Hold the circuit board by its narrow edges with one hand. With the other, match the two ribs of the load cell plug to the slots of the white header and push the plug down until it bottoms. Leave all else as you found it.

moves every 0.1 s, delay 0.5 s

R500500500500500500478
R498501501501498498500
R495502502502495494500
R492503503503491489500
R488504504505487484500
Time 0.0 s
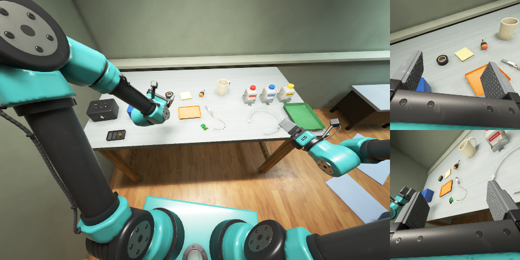C554 R599616344462513592576560523094 L461618396526516595590533470094

R484505506508482479500
R482507507510479474500
R481508507512477472500
R480508507513475472500
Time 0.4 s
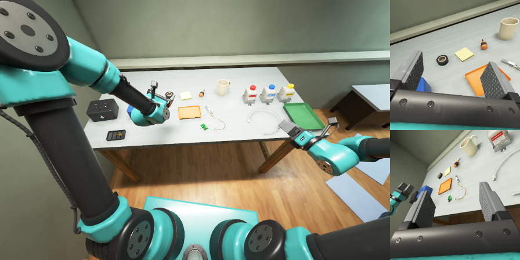C554 R597617345458514590579555528072 L461618396526516595590533470094

R480509507514475474500
R480509507515474475500
R479509508516474475500
R478509509517474476500
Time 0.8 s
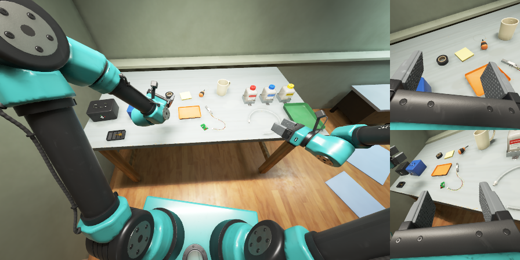C554 R590619347440520578580521556072 L461618396526516595590533470094

R478510509517473478500
R477511509517472479500
R477511509517472480500
R477511509518471480500
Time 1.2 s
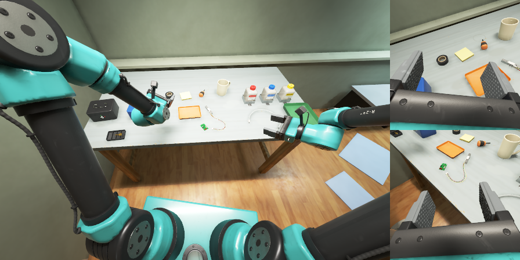C554 R582623350424533557552477582072 L461618396526516595590533470094

R478512510518471482500
R477512510518470483500
R477512510518470484500
R477512511519469485500
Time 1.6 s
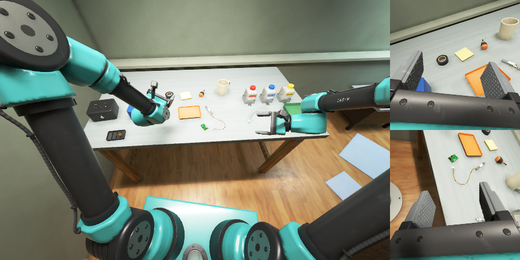C554 R572628354419547534503445583072 L461618396526516595590533470094

R477512511518468486500
R477512511518469486500
R478513511518469487500
R478513512517467488500
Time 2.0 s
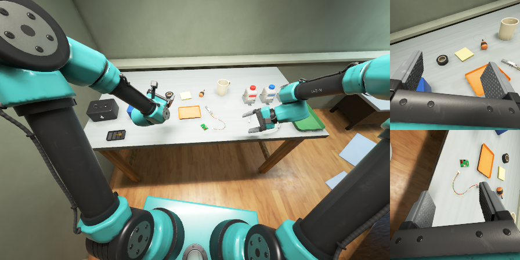C554 R562633359423562513453431555072 L461618396526516595590533470094

R478513512516467489500
R477512512516466489500
R478512512516466490500
R479513512515465490500
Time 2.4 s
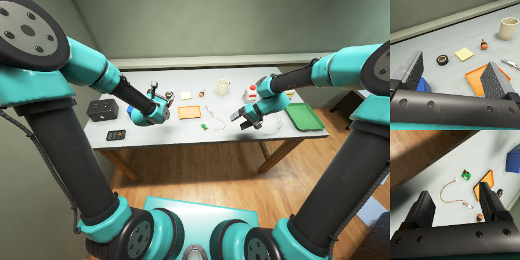C554 R552638364435576498424436504072 L460618396526516595590533470094

R480513512514465490500
R480513512514465491500
R480513512513464492500
R481512512512464492500
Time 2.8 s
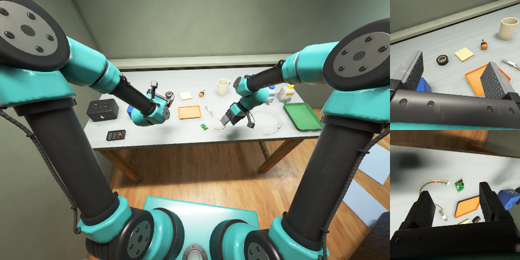C554 R542644369453588489426454450072 L461618396526516595590533470094

R482512512511464492500
R482513511510464492500
R482513511509465492500
R482514511508466493500
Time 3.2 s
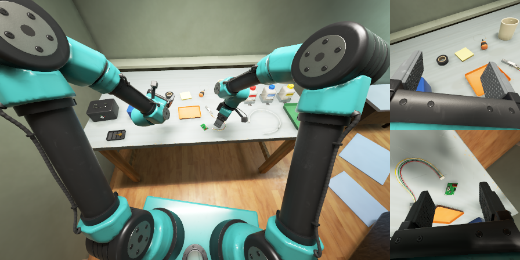C554 R533650374472595489460478411072 L460618396526516595590533470094

R483515511507471494500
R483516510505476495500
R486516508503484497500
R491514505501494499500
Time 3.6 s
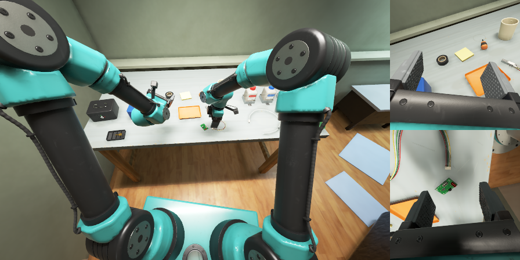C554 R525655380489599493513495401072 L461618396526516595590533470094

R496510503
R499505501500500500500
hold
hold
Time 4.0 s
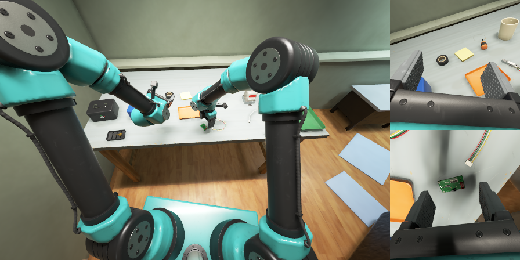C554 R517662384500600500552500414072 L461618396526516595590533470094

R500502500501499500486
R501506501501498500500
R501511501500498500500
R501514501499498500500
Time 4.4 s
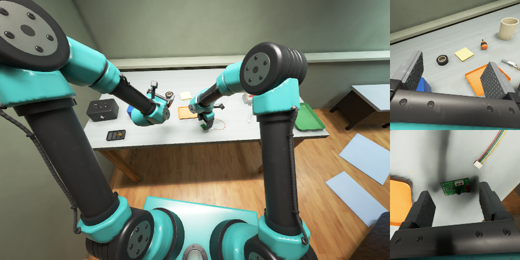C554 R516665385500600500554500416072 L460618396526516595590533470094

R500513500
R500511500
R500507500
R500505500
R499502503
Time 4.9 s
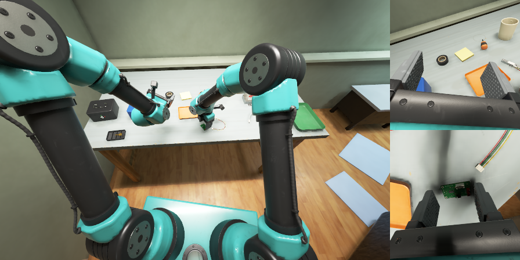C554 R516668385500600501556500417058 L460618396526516595590533470094

R497501505
R496500505
R497500505
R500500503
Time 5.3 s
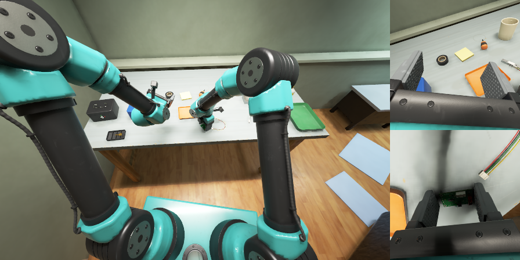C554 R516672386500600500557500418058 L460618396526516595590533470094

R503500500
R507500502
R509500505
R508501505
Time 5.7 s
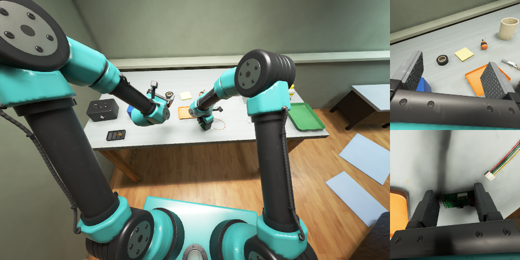C554 R515673387500600500557500418058 L460618396526516595590533470094

R505501503
hold
hold
hold
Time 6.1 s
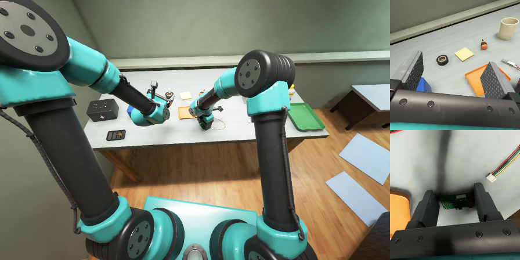C554 R516673388500600500557500418058 L461618396526516595590533470094

R501501500500500500496
R501500500
R501500500500500500497
hold
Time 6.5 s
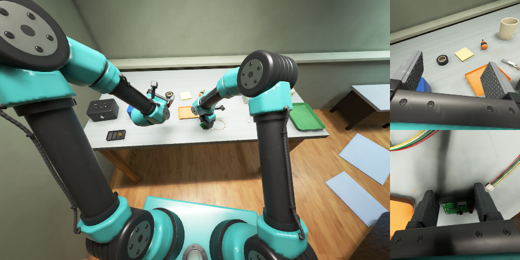C554 R519673390500600500557500418058 L460618396526516595590533470094

R500500500500500500497
hold
R500500500500500500497
hold
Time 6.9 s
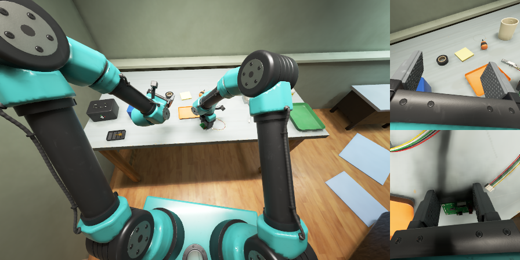C554 R519673390500600500557500418051 L461618396526516595590533470094

R500500500500500500497
R500500500500500500497
R500500500500500500497
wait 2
R500495500500500500490 L507504499496503501460
R502489499500501500490 L516508497491506502460
R506483499500501500490 L525512495486509504460
R511479498500501501500 L534517493481513505460
R519477497499504503500 L545522490477516507465
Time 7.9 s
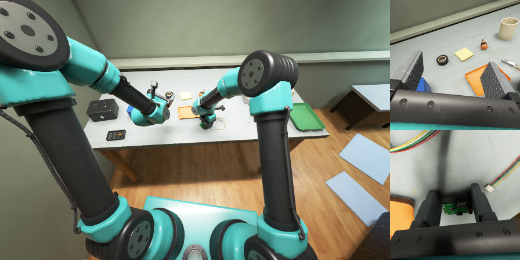C554 R519673390500600500557500418049 L460618396526516595590533470094

R528479495498508505500 L553526488474518509500
R534483494497509507500 L557529487474519510500
R535487493496510508500 L555529486476519510500
R537490493495511508500 L554529486477518510500
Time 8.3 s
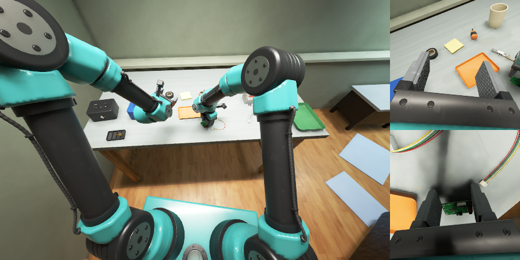C554 R521668389500600500556501417049 L469622394534532588584531456071

R537493493496511508500 L553529487477518511500
R537496493496511508500 L552530487478518513500
R538496492496511508500 L549529486480520516500
R537498492497511509500 L537524489488524519500
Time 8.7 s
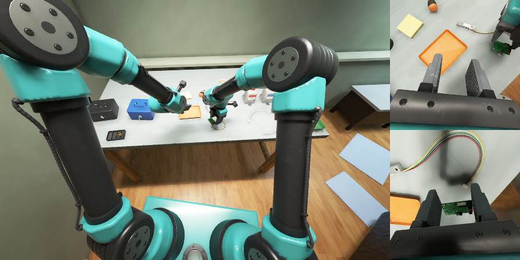C554 R533659387491600498547502412049 L492634389548566558565518426040

R537499493497511509500 L526520492497529521500
R534501493497511509500 L520518495501529521500
R532501493498511509500 L519518496502526520500
R527501495499509507500 L517518497502521518500
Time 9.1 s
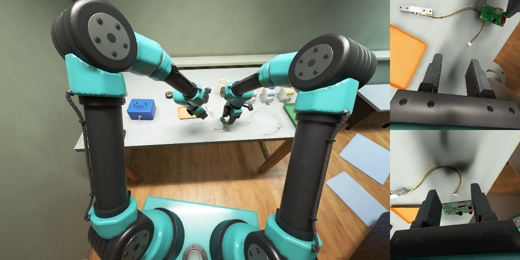C554 R547657384479598495533502405049 L512645384546585524544502410040

R522501496499507504500 L516518497501517515500
R516501497499504502500 L511517498500509508500
R511501498 L506514498500504503500
R506500499 L503508499
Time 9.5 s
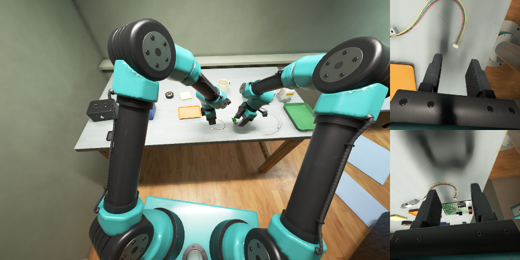C554 R565656380464593495514501401049 L526656380518598501500501400040

hold
R500500500
hold
L500501500500500500490
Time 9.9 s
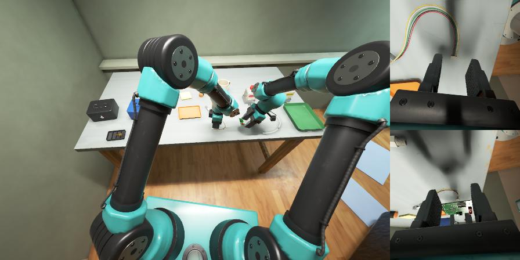C554 R574657379458591498505500400049 L532663379500600500479500402040

L501504500
L501508500501501500500
L501514500500502500500
L501518499
L501518500500501500500
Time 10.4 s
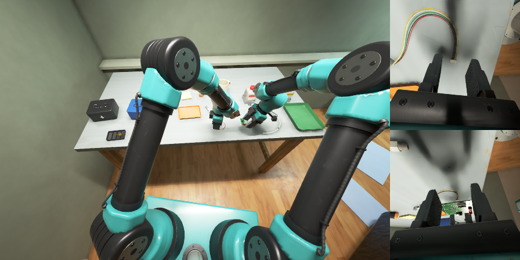C554 R575657379458591498505500400049 L532665379500600500478500402040

L500514500
L500509500
L500504500
hold
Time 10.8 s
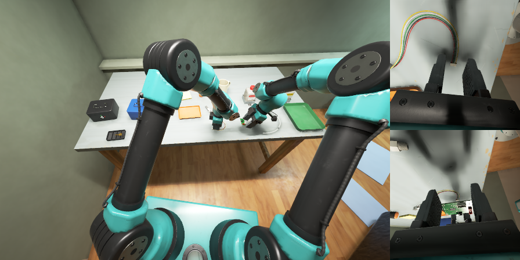C554 R575657379458591498505500400049 L532668379500600500477500403030

hold
L499500500500500500497
hold
L499500500500500500497
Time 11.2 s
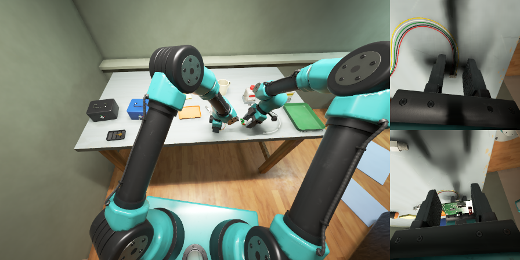C554 R575657379458591498505500400049 L533674379500600500476500403030

hold
L500500500500500500497
hold
L500500500500500500497
hold
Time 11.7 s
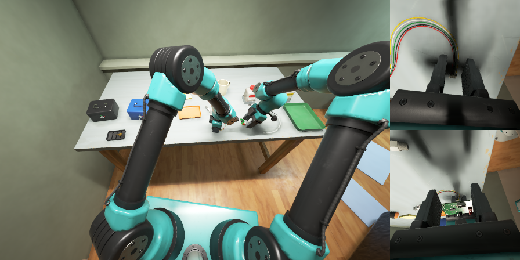C554 R575657379458591498505500400049 L533675379500600500476500403027

hold
L500500500500500500497
hold
L500500500500500500497
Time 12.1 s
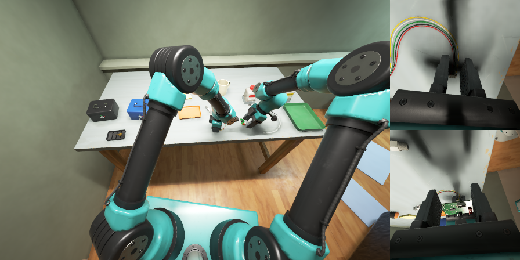C554 R575657379458591498505500400049 L532675379500600500476500403021

hold
L500500500500500500497
hold
hold
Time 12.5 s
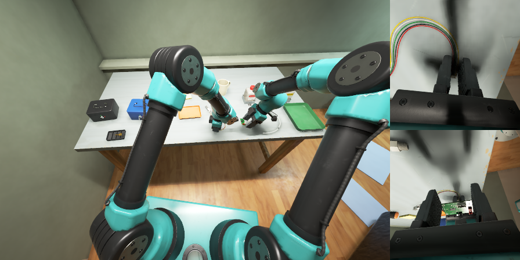C554 R575657379458591498505500400049 L532675379500600500476500403015

hold
R496500500500501500500 L500493499500500500497
R491501499500502500500 L500485499500500499500
R485501498500502500500 L500476499497500495500
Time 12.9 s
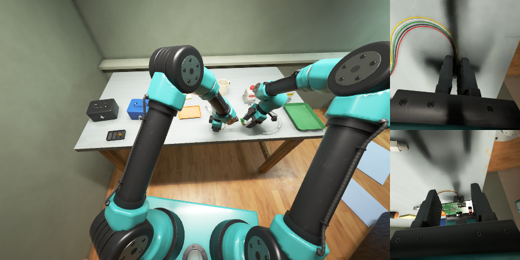C554 R575657379458591498505500400049 L532675379500600500476500403012

R481502499500502500500 L499472498494499490500
R477502499 L498473497491498483500
R474503498500501501500 L498477497489498478500
R472503499 L499480498489498475500
R471503499500500500500 L499482497491497473500
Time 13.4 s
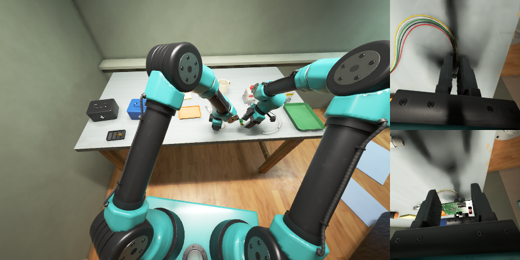C554 R572657378458591499503500400049 L532670378501600499476500403012

R471503499 L498484498493495472500
R471503498 L497486498495493472500
R471503499500499500500 L497488498497491472500
R472502499500498500500 L498491498500489473500
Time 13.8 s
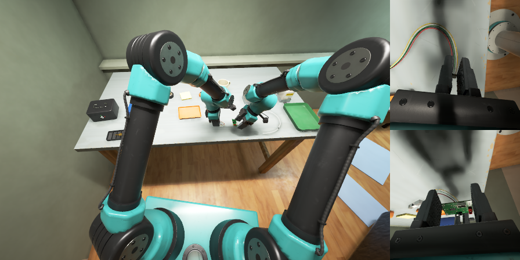C554 R562658378457590499501500400049 L532659377528595487478493403012

R474502499500498500500 L499494498501488476500
R477502499 L499496499501487481500
R482502499500499500500 L500499500502489486500
R487501500 L504502499502493492500
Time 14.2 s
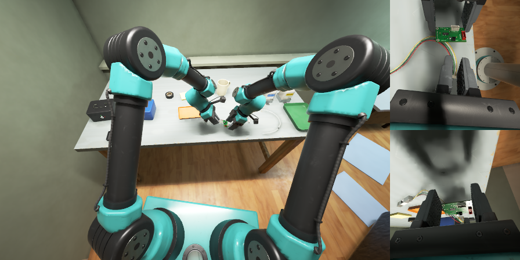C554 R549659377458591499502500400049 L531652376565574484484493402012

R492501500 L506504498500496496500
L504503499
R499500500 L501502500
hold
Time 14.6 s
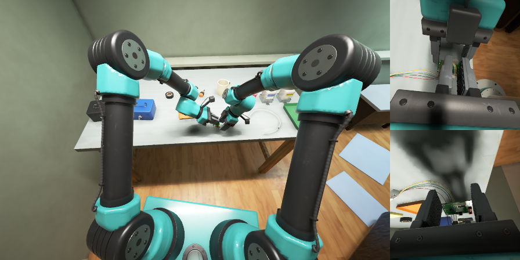C554 R538660377458591498504500400049 L531650375587550499500498400012

hold
hold
hold
L502500500501501500494
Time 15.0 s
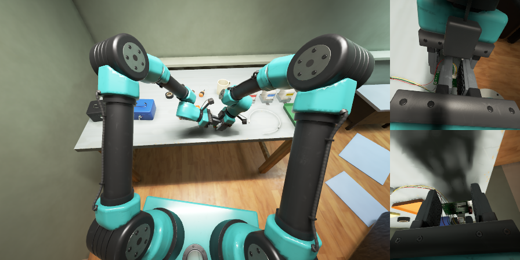C554 R535661377458591498505500400049 L533651375589545504506499400012

L504501499501501499500
L505502499
L505502499
L506502499
L505503499
hold
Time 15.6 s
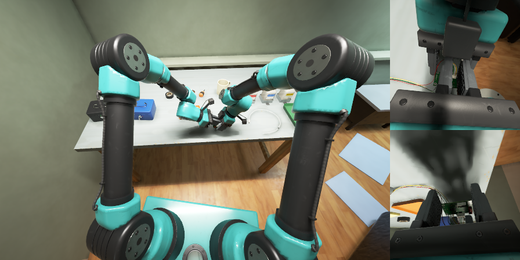C554 R535661377458591498505500400049 L533651375589545504505499400012

hold
L500500499
hold
hold
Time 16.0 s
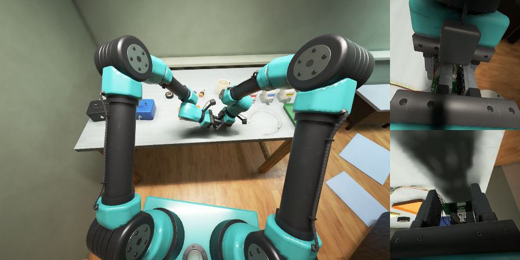C554 R535661377458591498505500400049 L536652375590544504505499400011

hold
L499501500
L499502500500501500500
L499503500
L499503500
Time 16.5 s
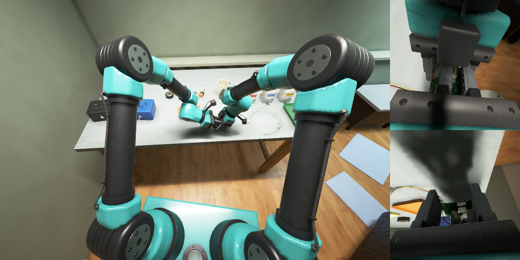C554 R535661377458591498505500400049 L536652374590544504505499400011

L498503500
L498504500
R500499500 L498505500
L498505500
hold
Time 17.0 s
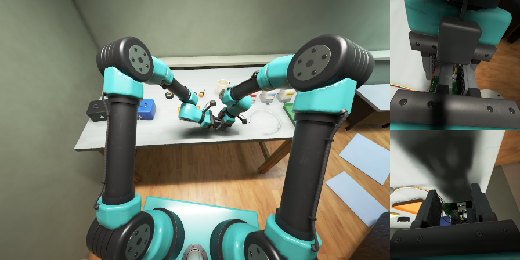C554 R535661377458591498505500400049 L536653374590544503504499400011

hold
hold
L498504499
L497506499
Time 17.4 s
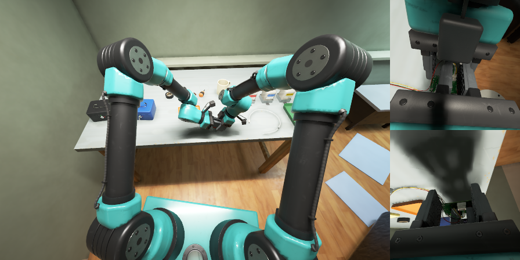C554 R535661377458591498504500400049 L535654374590543503504499400011

L497506499
L497506499
L497506499
L497506499
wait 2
